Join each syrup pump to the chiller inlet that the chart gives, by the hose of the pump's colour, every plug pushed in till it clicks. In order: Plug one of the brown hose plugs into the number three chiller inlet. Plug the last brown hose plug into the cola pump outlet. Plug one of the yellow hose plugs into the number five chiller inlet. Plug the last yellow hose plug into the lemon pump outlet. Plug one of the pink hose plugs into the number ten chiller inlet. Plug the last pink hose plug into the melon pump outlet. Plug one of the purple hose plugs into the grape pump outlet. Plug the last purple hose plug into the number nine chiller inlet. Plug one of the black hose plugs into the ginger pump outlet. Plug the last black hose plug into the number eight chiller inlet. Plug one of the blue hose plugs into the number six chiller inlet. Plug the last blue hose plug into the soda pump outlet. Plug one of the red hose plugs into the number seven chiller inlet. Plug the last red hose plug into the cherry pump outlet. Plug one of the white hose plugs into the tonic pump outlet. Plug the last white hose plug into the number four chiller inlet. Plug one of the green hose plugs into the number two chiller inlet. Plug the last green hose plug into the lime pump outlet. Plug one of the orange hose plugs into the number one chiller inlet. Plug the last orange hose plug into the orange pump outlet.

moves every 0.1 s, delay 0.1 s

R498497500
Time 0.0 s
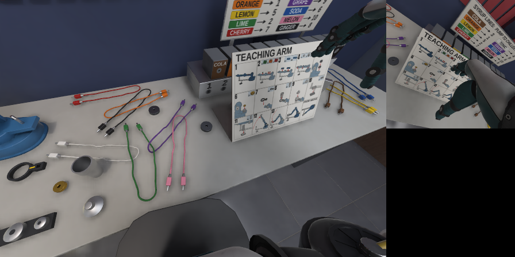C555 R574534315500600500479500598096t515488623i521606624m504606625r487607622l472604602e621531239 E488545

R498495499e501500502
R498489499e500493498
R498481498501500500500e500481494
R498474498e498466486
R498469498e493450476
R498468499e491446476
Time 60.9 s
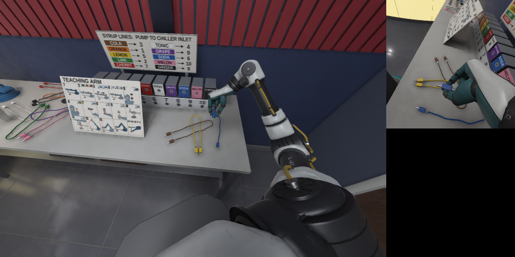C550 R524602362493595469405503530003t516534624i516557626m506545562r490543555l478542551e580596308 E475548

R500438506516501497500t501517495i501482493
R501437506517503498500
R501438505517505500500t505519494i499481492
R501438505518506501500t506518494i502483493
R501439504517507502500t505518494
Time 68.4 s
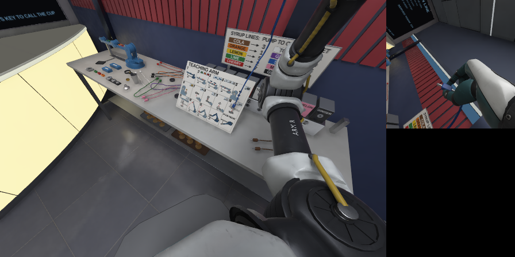C550 R536489359490553584453423542004t517533625i516557626m506545562r490543555l478542551e560557331 E475548

hold
hold
hold
hold
hold
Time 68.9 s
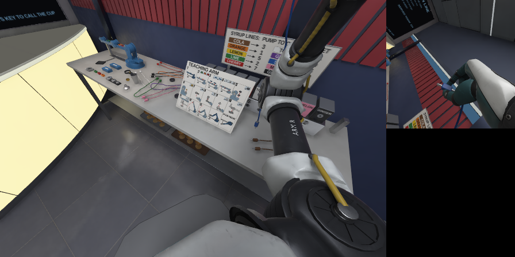C550 R536489359490553584453423542004t517533625i516557626m506545562r490543555l478542551e560557331 E475548

hold
hold
hold
hold
hold
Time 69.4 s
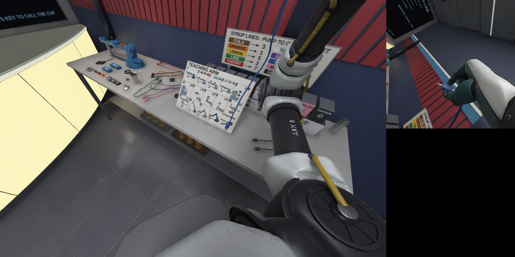C550 R536489359490553584453423542004t517533625i516557626m506545562r490543555l478542551e561557331 E475548

hold
hold
hold
hold
hold
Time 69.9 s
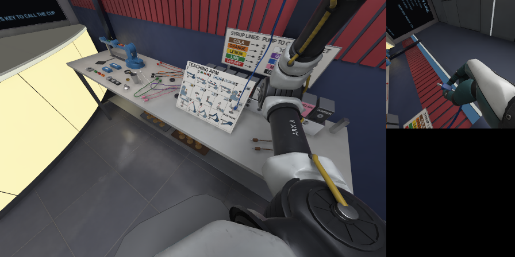C550 R536489359490553584453423542004t517533625i516557626m506545562r490543555l478542551e560557331 E475548

hold
hold
hold
hold
hold
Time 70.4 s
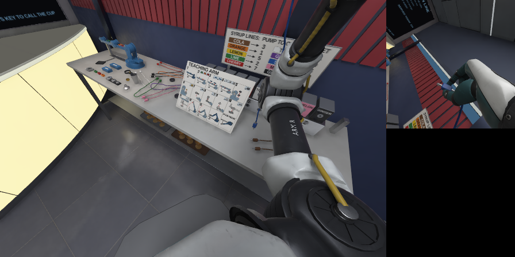C550 R536489359490553584453423542004t517533625i516557626m506545562r490543555l478542551e560557331 E475548

hold
hold
hold
hold
hold
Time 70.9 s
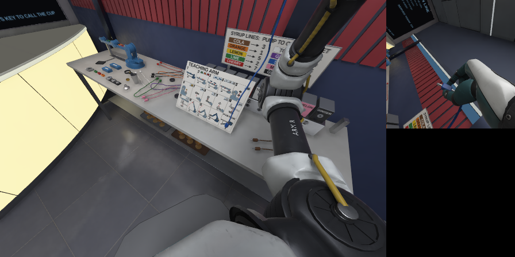C550 R536489359490553584453423542004t517533625i516557626m506545562r490543555l478542551e561557331 E475548

hold
hold
hold
hold
hold
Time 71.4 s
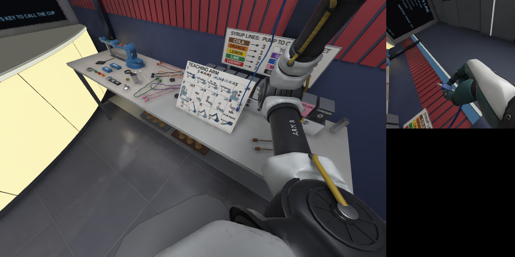C550 R536489359490553584453423542004t517533625i516557626m506545562r490543555l478542551e560557331 E475548

R501508503498504501500
R504519508497509503500
R507533513495515505500
R509542515495518505500i503484494
R507548515493517504500t501522492i504480492
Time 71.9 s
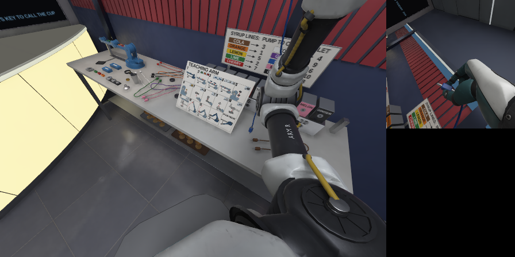C550 R539499363499556583463423552004t517533625i516557626m506545562r490543555l478542551e561564330 E475548

R504550514492514503500t501525490i504477490
R497548513490508502500t502528488i502473487
R490548514488503502500t504530486i499470484
R483547512486499503500t507533485i504467482
R479547509485497505500t507532486i506469484
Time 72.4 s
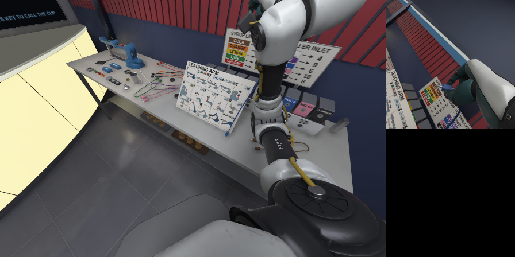C550 R539525371508569572477431569002t514534624i517557626m506545562r490543555l478542551e561583325 E475548

R473544508486496508500t506524491i504476490m500500499l500500499
R469541508486496511500t505517494i502484494
R466539507486496513500
R465539506486497514500t502517494m500500501l501500500
R466540504486498513500i503483493l501500501
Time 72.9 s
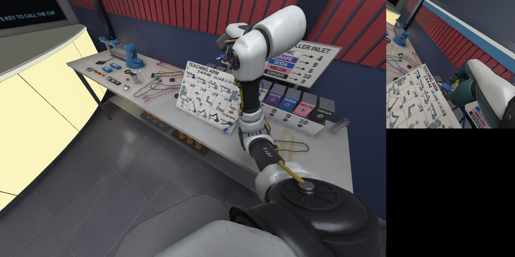C550 R525549374490585552482447583003t518534624i516558626m506545562r490543555l477542550e553596321 E475548

R467540503486499513500
R467541505485501512500
R468541508484502511500
R469541512484502510500
R470540516486503509500t500516495
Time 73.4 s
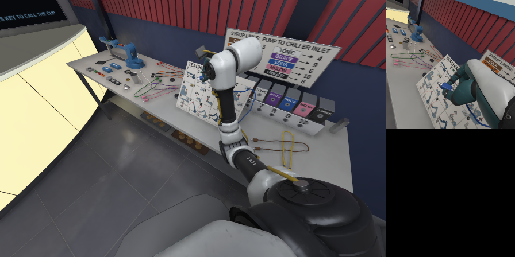C550 R508570377471591529492467594003t518534624i516558626m507546563r490543555l478542551e537608314 E475548

R470540519487503509500
R470540520488504508500t500518494i504481493
R471540521489505507500t500522492i504478491
R471540520491505507500t501526490i504474489
R471540519492505506500t503529488i503471486
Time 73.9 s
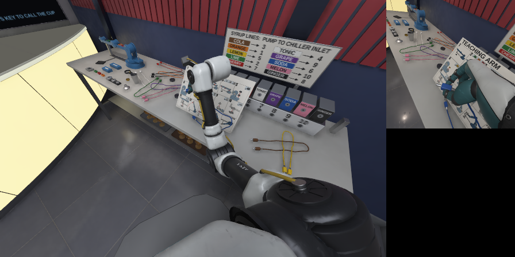C550 R493592387459591511501489599003t516534624i518558626m507546563r490543555l478542551e525613308 E475548

R471541519493505506500t505532485i506468483
R470541519494506506500t505534483i507466481
R471540519495506505500
R471540520497507505500
R472539521499507505500
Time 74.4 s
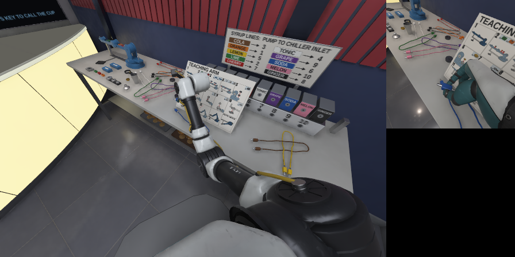C550 R479613397451587504511501599002t517535624i516558626m507546563r490543555l478542551e516614304 E475548

R473541521500507504500
R474541520501506503500
R476543518503506502500
R479543515504506502500
R486535509
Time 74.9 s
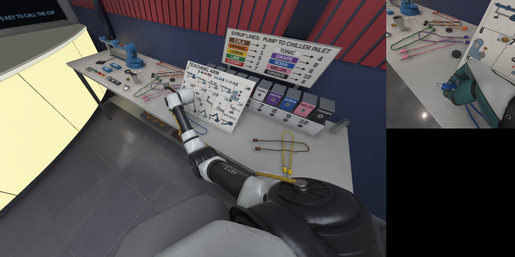C550 R467633407447584509520503598002t517535624i516558626m507546563r490543555l478542551e508612303 E475548

R493523505502503499500
R498510502
R499503500t504527488i506472486
Rt503519493i504479491m500500499l500500499
R500498499501500500500t502516495i503483493
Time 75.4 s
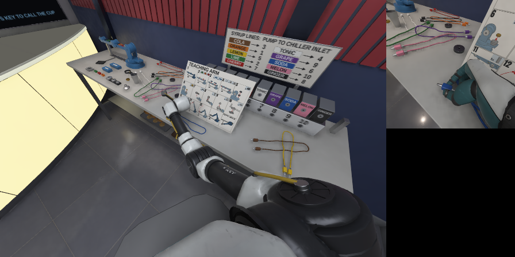C550 R463644410447584513525500597002t517534624i516558626m507546563r490543555l478542551e506611303 E475548

hold
Rl500500501
hold
R500501498
R500505498
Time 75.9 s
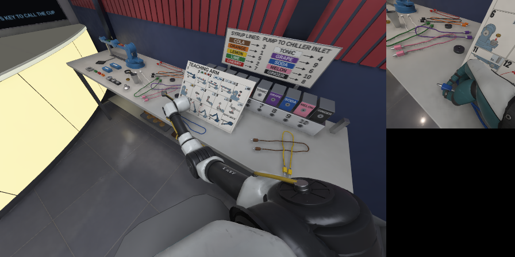C550 R463644410447584514525500597004t517533625i516557626m507546562r490543555l477542551e506611303 E475548

R500507498
R500505499
hold
hold
hold
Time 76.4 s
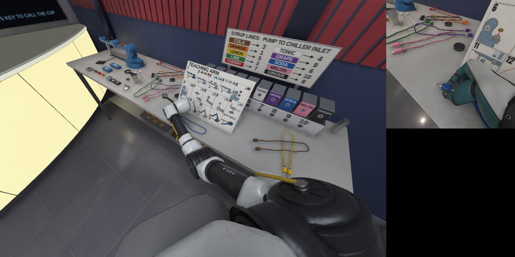C550 R463647410447584514525500597004t517533625i516557626m507546562r490543555l477542551e506612302 E475548

hold
hold
R501499498
hold
hold
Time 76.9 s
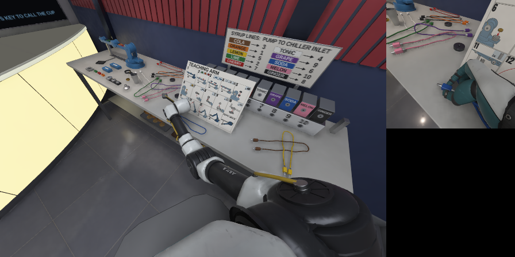C550 R464648410447584514525500597004t517533625i516557626m507546562r490543555l477542551e507612302 E475548

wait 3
Rt501515495i502486495m500500501
Rt501506498i501494498
Rt500499500i500501500m500500499
Rt500497500i500502500m500500499
Rt500495500i500504500
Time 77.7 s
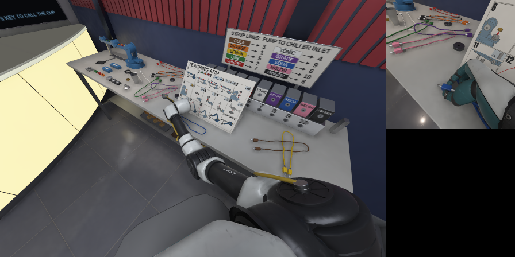C550 R464648410447584514525500597006t517532625i516559626m507546562r490543555l477542551e507612302 E475548

R500498499t499491499i499511499m500500502r500498504l501498502
Rt499494500i499509500m500498507r500499503l500499502
Rt499498500m500498509r500498506l500499504
Rt499501500i500501500m500499504r500499504l501499503
Ri500499500m500500502l501498505
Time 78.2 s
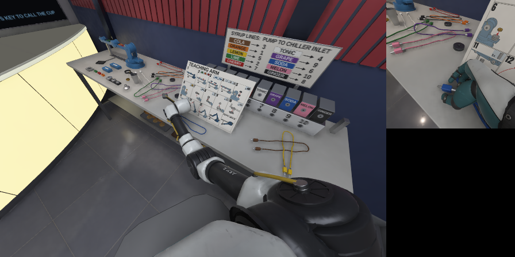C550 R464648410447584514525500597017t516524624i515569626m507543569r490541561l478541554e507612302 E475548

Rm500500502r500500502l501499504
R499493499r500500502l501499503
R499487499m500500502r500500502
R499479499m499500502r500500502l500500501
R500475498m499500502r500500502
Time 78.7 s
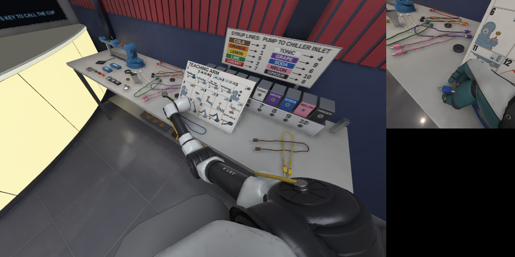C550 R464645410447584514525500597016t515525624i515569626m507543572r490541564l479539559e507612302 E475548

R500479498m500500502
R500489498
hold
hold
hold
R499485498498500500500t500491500i500509500
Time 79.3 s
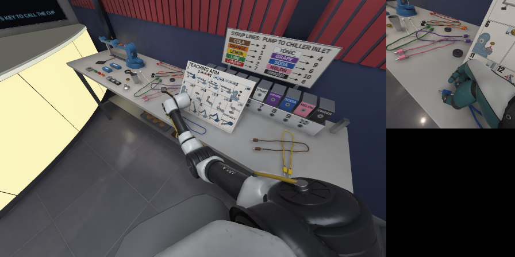C550 R464639410447584514525500597016t515525624i515569626m507543574r490541566l478539560e506611303 E475548

R500471498495500498500t500489500i500511500
R511456505490501495500
R525453512485502492500
R537449517485503491500
R542451516487504492500
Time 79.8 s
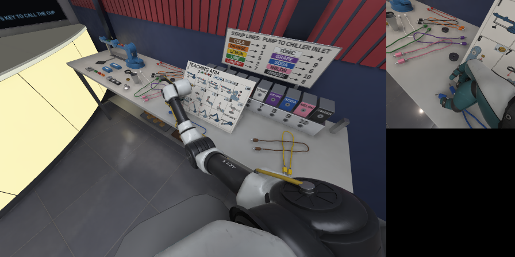C550 R468625412452588504526510596032t515515624i515579626m507543574r490541566l478539560e506602311 E475548

R542451513490505493500
R541450511492506493500
R540449508493506494500
R540448505494507495500
R540449503494508498500
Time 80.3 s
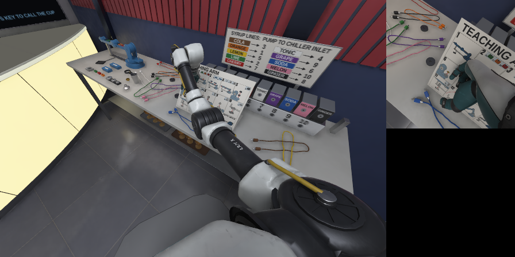C550 R489601418462592491537523590032t515514624i515579626m507543574r490541566l478539560e511581325 E475548

R542449502495508500500
R545452502496509504500
R549456503498510507500
R553465506501510510500
R556472510505511511500
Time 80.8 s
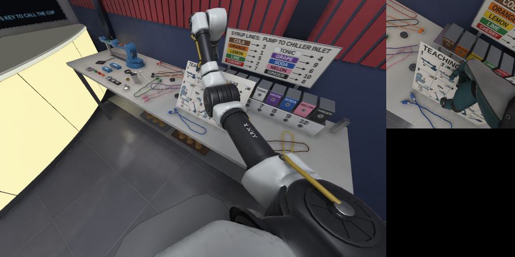C550 R511578420458590490549532581032t515514624i515579626m507543574r490541566l478539560e521563332 E475548

R556490513509511511500
R552506515511510509500
R536519510509507507500
R518519503506504505500
R505513498
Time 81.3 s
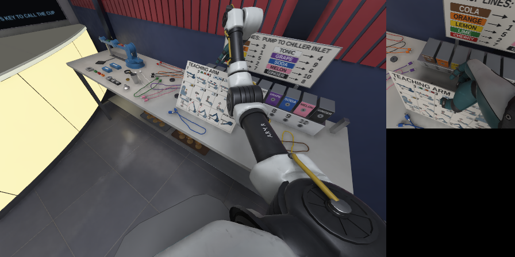C550 R536575428443582509556531577032t515514624i515580626m507543574r490541566l478539560e539567333 E475548

R500504497501500501500
R499498498
hold
hold
Rt500499500i500501500m500500501
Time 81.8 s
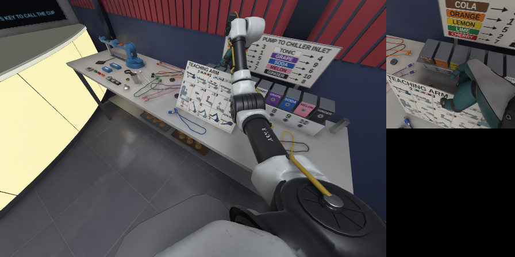C550 R538579428441580512556530577032t515514624i515580626m507543574r490541566l478539560e542572332 E475548

Rt500494501i501508501m499501512r500500503l501500501
Rt500485501i503515501m498511532r499501525l502497513
Rt500478500i505522499m498540546r496526551l499509538
Rt500481498i505515498m498559535r496552549l494542546
Ri503510498m500542517r498562525l491566525
